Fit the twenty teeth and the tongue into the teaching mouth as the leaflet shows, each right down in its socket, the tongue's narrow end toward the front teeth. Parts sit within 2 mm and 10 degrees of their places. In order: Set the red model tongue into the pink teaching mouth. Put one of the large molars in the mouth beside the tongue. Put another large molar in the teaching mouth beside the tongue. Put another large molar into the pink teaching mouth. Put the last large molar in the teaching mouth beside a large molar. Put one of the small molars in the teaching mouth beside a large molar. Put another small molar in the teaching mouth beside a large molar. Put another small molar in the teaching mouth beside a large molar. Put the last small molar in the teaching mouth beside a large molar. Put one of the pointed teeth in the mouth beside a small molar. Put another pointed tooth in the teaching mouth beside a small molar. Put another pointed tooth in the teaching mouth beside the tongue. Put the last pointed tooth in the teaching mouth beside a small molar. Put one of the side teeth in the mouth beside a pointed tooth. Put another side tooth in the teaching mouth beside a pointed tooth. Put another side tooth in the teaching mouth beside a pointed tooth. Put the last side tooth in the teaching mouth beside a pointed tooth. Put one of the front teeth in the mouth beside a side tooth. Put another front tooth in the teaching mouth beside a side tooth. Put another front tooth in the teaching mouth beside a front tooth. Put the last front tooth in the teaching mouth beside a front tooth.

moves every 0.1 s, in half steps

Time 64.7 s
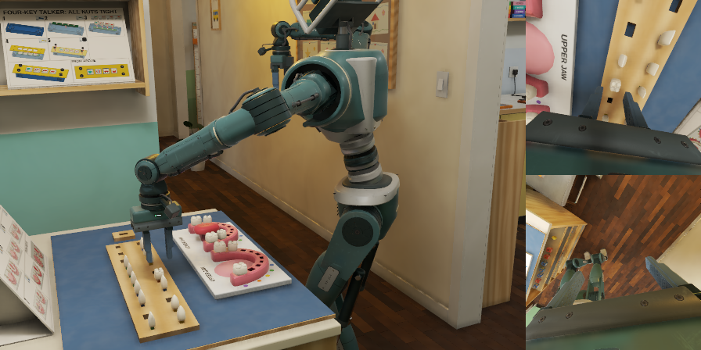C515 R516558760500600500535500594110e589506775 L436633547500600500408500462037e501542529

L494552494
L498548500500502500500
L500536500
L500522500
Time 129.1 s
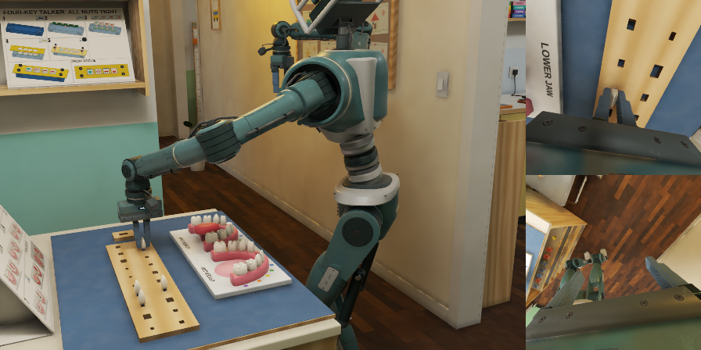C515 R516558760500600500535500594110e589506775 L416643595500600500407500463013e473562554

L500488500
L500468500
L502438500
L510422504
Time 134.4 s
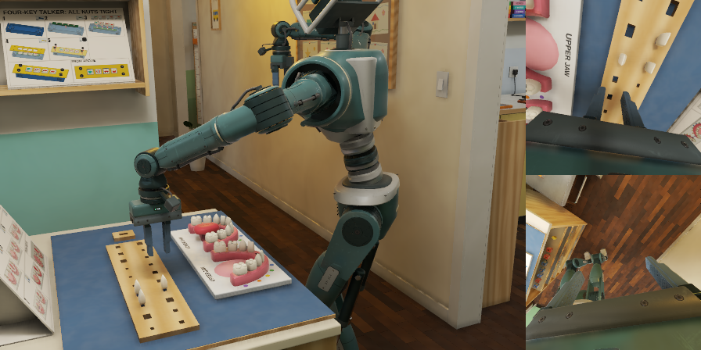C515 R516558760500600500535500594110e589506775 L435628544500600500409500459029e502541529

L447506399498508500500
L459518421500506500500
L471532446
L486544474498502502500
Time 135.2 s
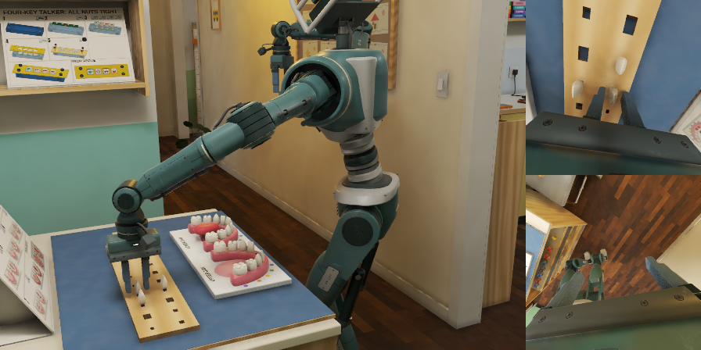C515 R516558760500600500535500594110e589506775 L427642528500600500407500462029e492550534

L498508500e496502502
hold
hold
hold
hold
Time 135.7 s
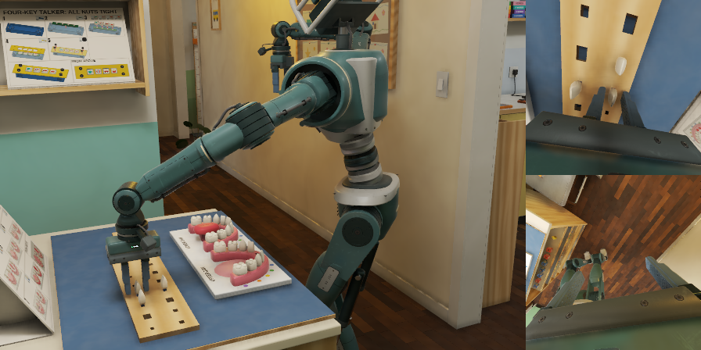C515 R516558760500600500535500594110e589506775 L427643529500600500407500462029e492550535

L500500500500500500480
hold
hold
hold
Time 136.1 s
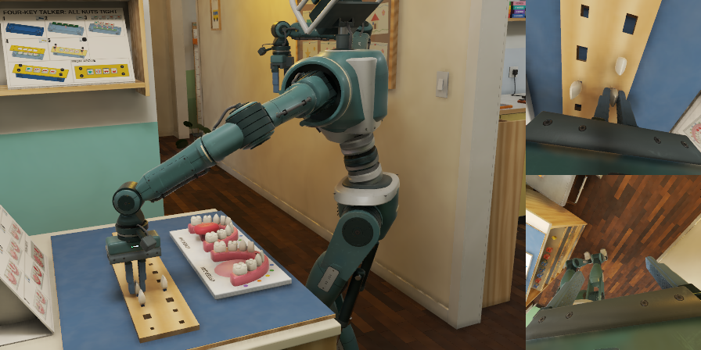C515 R516558760500600500535500594110e589506775 L427643529500600500407500462013e492550535

hold
hold
L500496500500500500496
L500488500500500500504
L500468500
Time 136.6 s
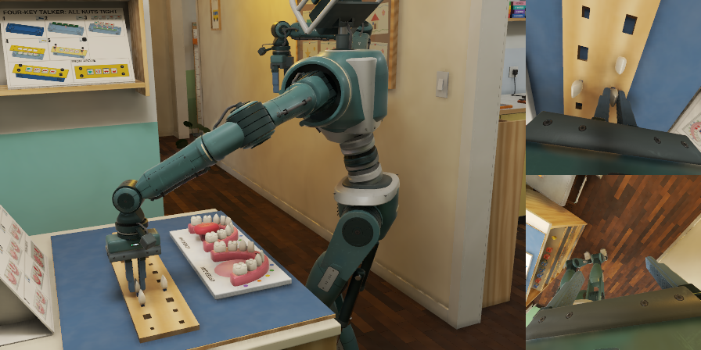C515 R516558760500600500535500594110e589506775 L427641529500600500407500462013e492550534

L502438500
L510422506
L526426514500498498500
L552446527500496498500
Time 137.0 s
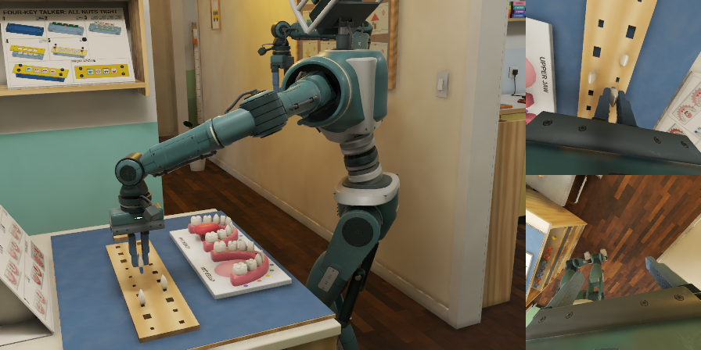C515 R516558760500600500535500594110e589506775 L431626531500600500408500461013e499544530

L583472545500492500500
L605492561502490500500
L615500566502488498500
L619502568502488498500
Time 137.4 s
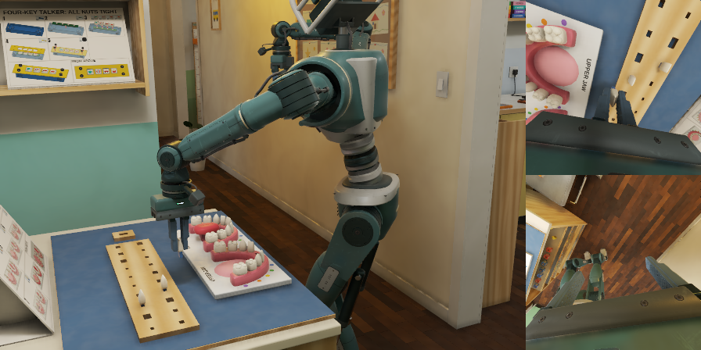C515 R516558760500600500535500594110e589506775 L450623542499600499410499456013e514534525

L619502568502488498500
L621502568502488498500e558462497
L621502566500488498500e554466499
L615502564500490498500e542470503
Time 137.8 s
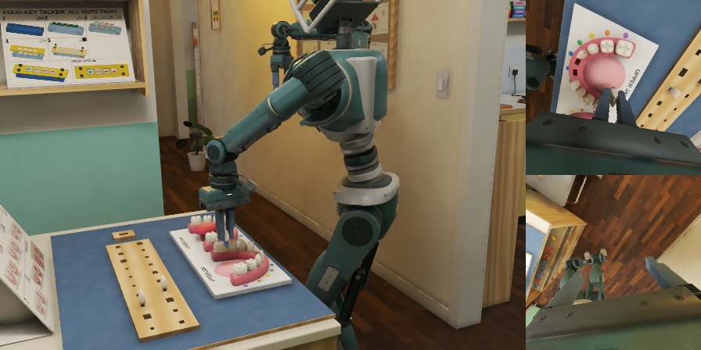C515 R516558760500600500535500594110e589506775 L478623559499600499415499447013e527525525

L607502561502490498500e534474506
L583506549502492498500e520488504
L552516531
L526526516500498498500
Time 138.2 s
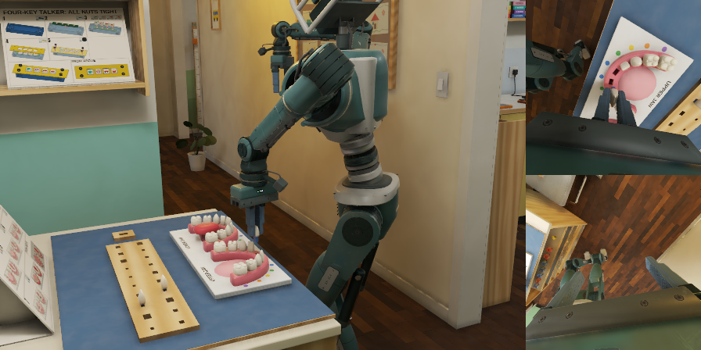C515 R516558760500600500535500594110e589506775 L493625568500600500418500443013e531522526

L510532506500498500500
L502528500
L500516498
hold
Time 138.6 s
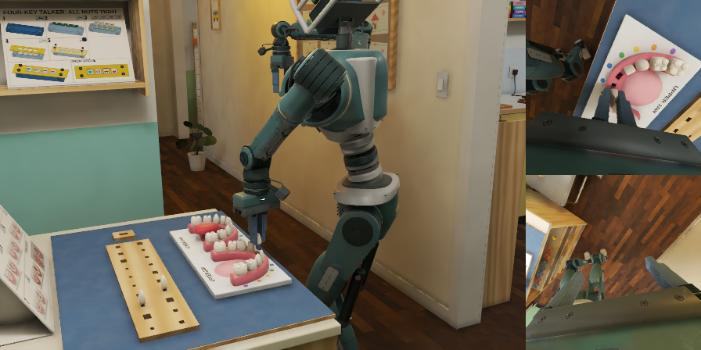C515 R516558760500600500535500594110e589506775 L494630568500600500418500443013e528524525

hold
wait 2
L498506502500498500500
L498512502500496500500
L498516500
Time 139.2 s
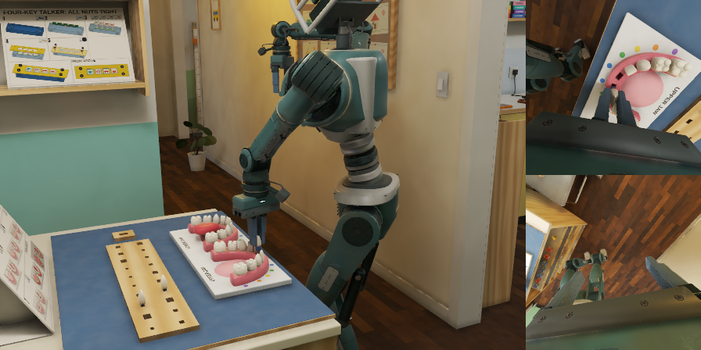C515 R516558760500600500535500594110e589506775 L494632568500600500419500441013e526525525

L500516500
L500520500
L500522500
L500520500
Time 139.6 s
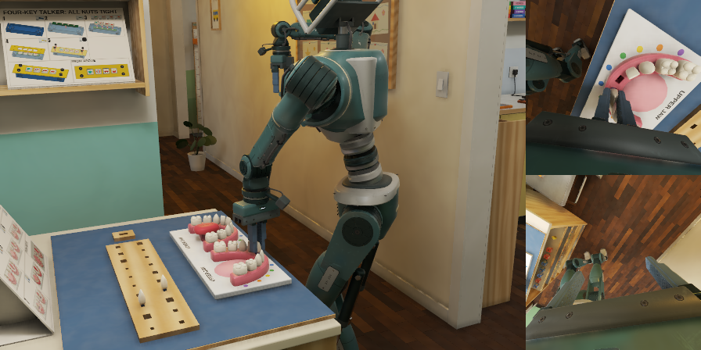C515 R516558760500600500535500594110e589506775 L494636568500600500419500441013e523528525

L500514500
L500508500
hold
hold
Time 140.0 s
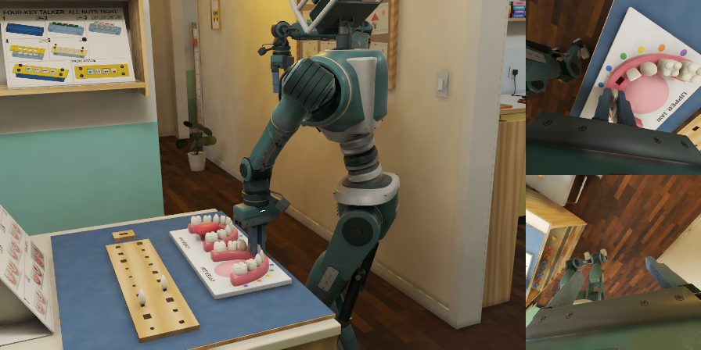C515 R516558760500600500535500594110e589506775 L494638568500600500419500441013e522529525

L500500500500500500516
L500494500
L500474500
L498456498
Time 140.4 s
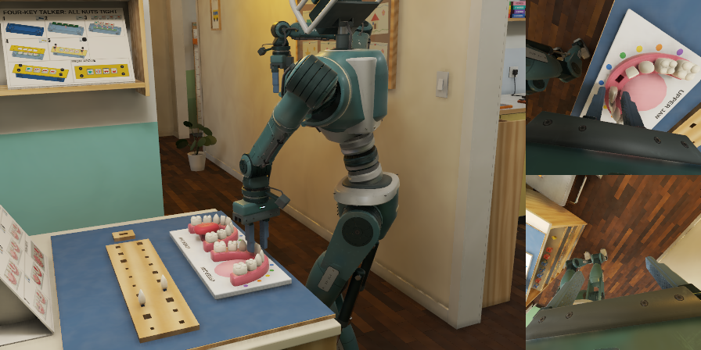C515 R516558760500600500535500594110e589506775 L493634568500600500419500441029e524527525

L490456492
L478468482500502500500
L449482459500506500500
L421494437500510500500e496506498
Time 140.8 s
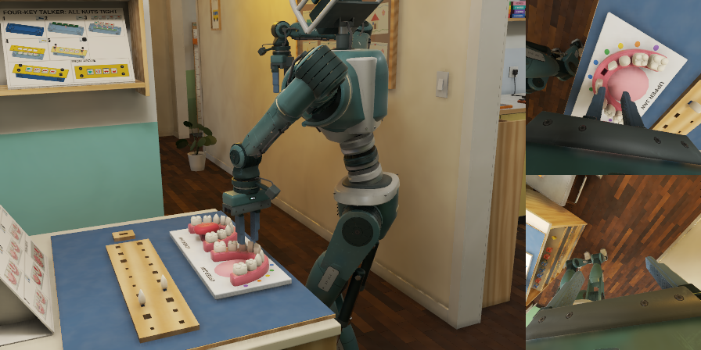C515 R516558760500600500535500594110e589506775 L488628564500600500418499443029e528523525

L405500423500512500500e480520498
L395502417500512500500e472526496
L393500413500512500500
L391498413500512502500
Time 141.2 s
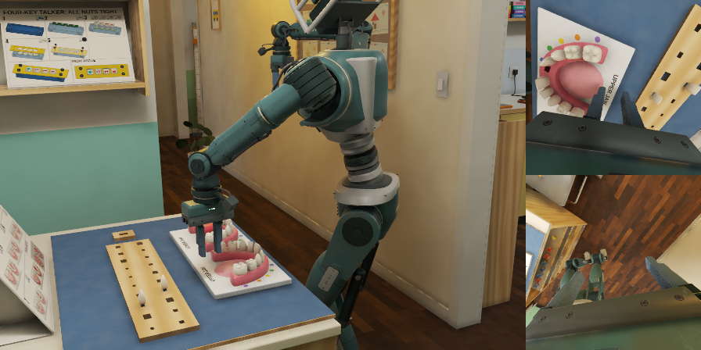C515 R516558760500600500535500594110e589506775 L464628543500600500413500451029e522528525

L393500413500512502500
L393502413500512500500
L395502415498512500500
L401504421498512502500
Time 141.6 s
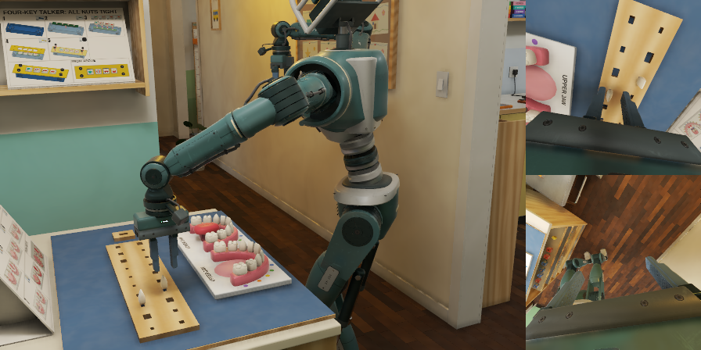C515 R516558760500600500535500594110e589506775 L441628525501600501409501459029e509537526

L425516439498510502500
L449532457
L474546476
L492554490498502500500
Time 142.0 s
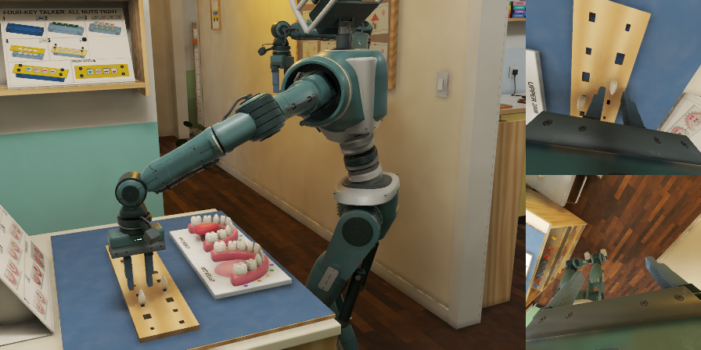C515 R516558760500600500535500594110e589506775 L432635517500600501407501462029e497545531

L500548498
L500538500
L500522500
L500510500
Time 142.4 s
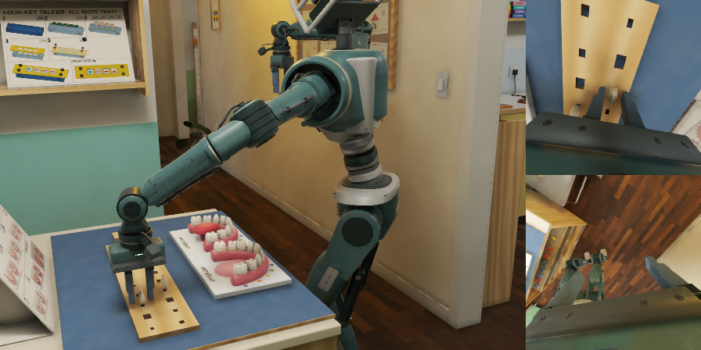C515 R516558760500600500535500594110e589506775 L432642517500600500407501463029e494549533

hold
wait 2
L500500498500500500480
hold
hold
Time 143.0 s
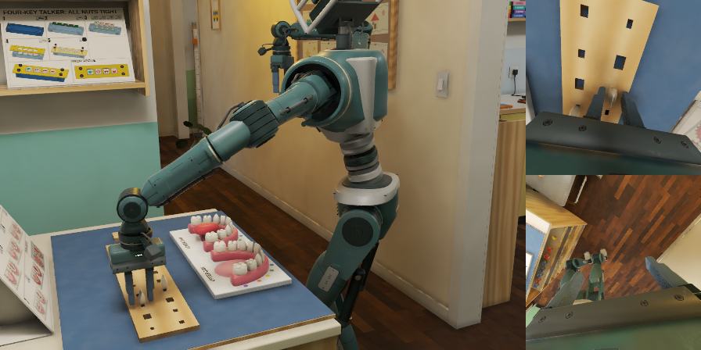C515 R516558760500600500535500594110e589506775 L432642517500600500407500463029e494549533

hold
hold
hold
hold
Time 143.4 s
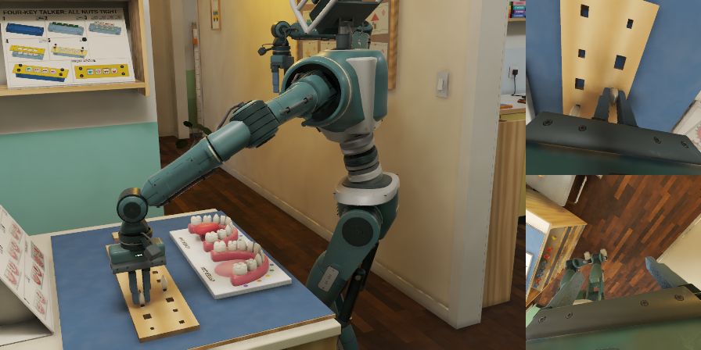C515 R516558760500600500535500594110e589506775 L432642517500600500407501463014e494549533

L500500500
L500496500
L500488500500500500496
L500468500500500500504
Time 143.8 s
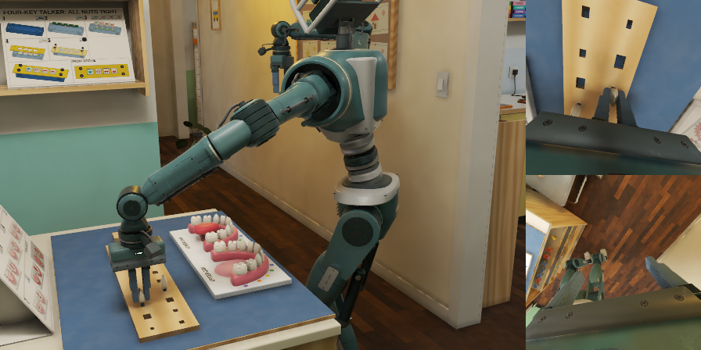C515 R516558760500600500535500594110e589506775 L432641517500600500407500463013e495549533

L500438500
L510422506
L526424516500502500500
L550444535500506500500
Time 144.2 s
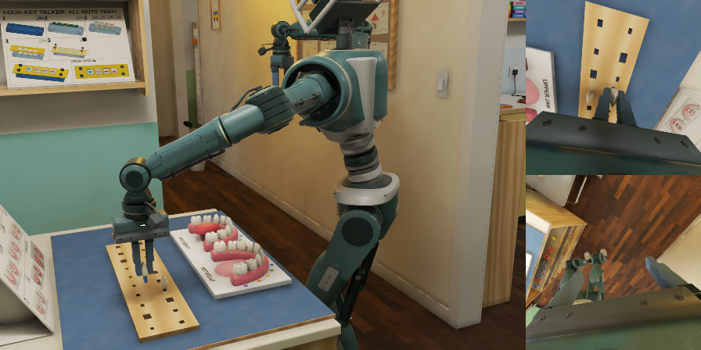C515 R516558760500600500535500594110e589506775 L435625519500600500407500464013e502541529

L579472555500508500500e574454475
L601492569500510500500e582456479
L611500577502510498500
L615502580502510498500
